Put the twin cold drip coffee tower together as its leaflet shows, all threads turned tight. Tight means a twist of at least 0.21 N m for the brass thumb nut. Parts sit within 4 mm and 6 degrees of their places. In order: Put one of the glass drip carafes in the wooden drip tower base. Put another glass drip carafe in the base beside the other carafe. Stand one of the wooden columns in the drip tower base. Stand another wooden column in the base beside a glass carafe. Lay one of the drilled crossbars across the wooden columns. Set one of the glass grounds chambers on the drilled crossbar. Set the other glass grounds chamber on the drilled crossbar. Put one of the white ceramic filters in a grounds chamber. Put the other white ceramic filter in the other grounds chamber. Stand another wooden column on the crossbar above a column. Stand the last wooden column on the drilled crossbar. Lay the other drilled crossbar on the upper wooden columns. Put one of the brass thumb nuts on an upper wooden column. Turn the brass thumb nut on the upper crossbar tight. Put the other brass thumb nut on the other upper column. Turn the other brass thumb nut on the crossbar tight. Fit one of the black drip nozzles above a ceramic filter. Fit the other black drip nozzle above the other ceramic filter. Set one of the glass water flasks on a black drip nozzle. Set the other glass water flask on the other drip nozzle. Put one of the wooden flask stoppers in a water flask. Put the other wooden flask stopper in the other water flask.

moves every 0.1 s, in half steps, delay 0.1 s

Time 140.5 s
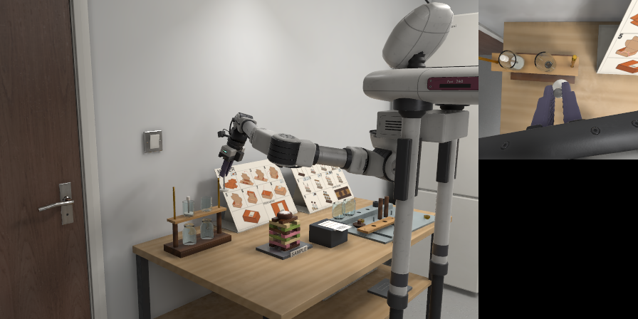C509 R482581676466592520551500586012e532541579

R429508510
R432510509
R449516508
R470524505
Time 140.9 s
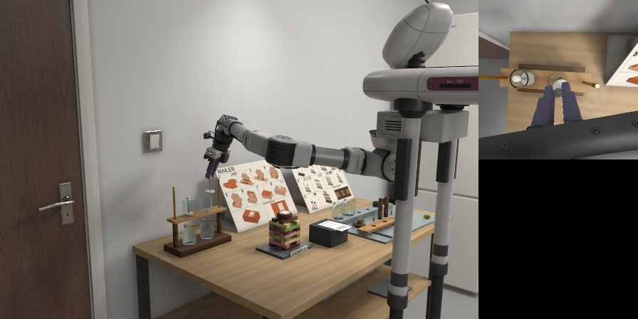C509 R467583678466592521551499586012e531543586

R487524501
R497518501
R500514500
R500516500
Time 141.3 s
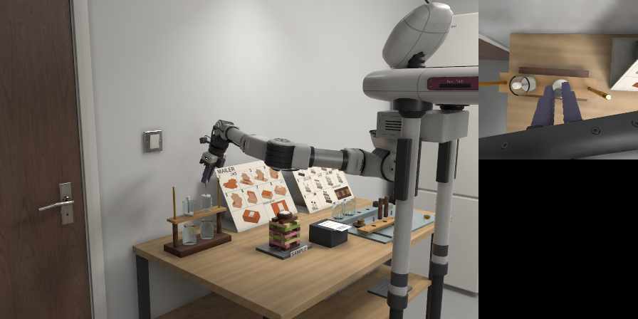C509 R465587678466592521551499586012e531545588

R500524500
R502534501
R500540500
R500538500
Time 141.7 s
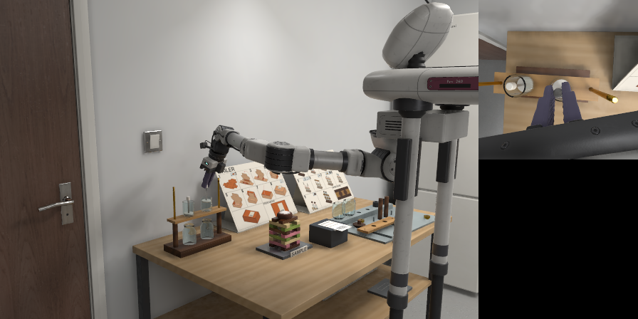C509 R465593678466592521551499586012e530548588

R500532500
R500526500
R501518498
R501512498
